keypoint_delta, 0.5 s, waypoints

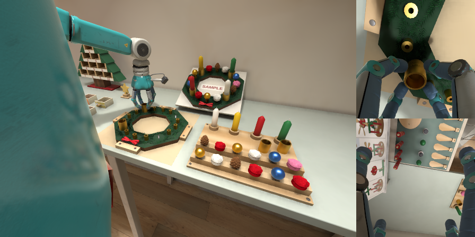R 512 -93 -59, 0 100 0, -55 0 83, 126, tips 0 -73 123, 72 0 123, 0 72 123, -72 0 123. L -139 276 574, -1 100 0, 67 1 -74, 32, tips 0 23 123, 22 0 123, 0 -23 123, -23 0 123. Base. Head 57 31. Camera 314, 0 51 86, 100 0 0

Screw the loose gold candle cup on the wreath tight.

R500500500t500500500i500500500m500500500 L500501501521500550480499448t500500500i501500500m500499500r499500500 B500500500 E500500
